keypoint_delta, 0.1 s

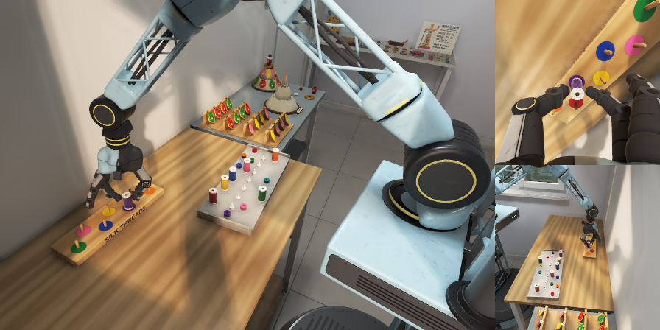R -317 639 714, -4 100 -1, -98 -4 -17, 28, tips 0 -27 176, 30 95 176, 0 25 178, -30 95 176. Camera 713, 4 58 81, 100 -6 0

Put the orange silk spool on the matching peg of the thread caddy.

R500500500504500501495500500t500497500i500517491m500501500r500517491
